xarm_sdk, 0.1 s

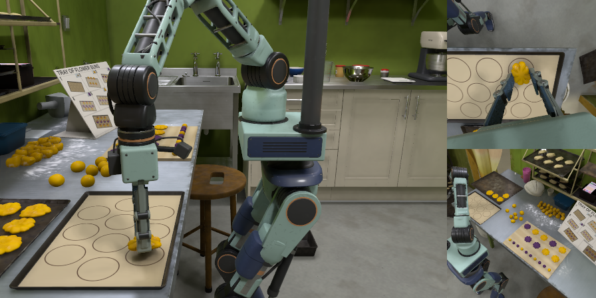R 310 496 48, 0 0 -100, -27 96 0, 41. Base. Camera 168 1157 419, -1 -96 -29, -100 1 1
arm.set_servo_cartesian([309.6, 496.2, 47.9, 180.0, 0.1, -164.5])
arm.set_gripper_position(253)
base.move(0.0, 0.0, 0.0)

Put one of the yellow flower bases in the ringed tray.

arm.set_servo_cartesian([309.7, 497.5, 43.0, 180.0, 0.1, -164.5])
arm.set_gripper_position(252)
base.move(-0.1, 0.1, 0.0)
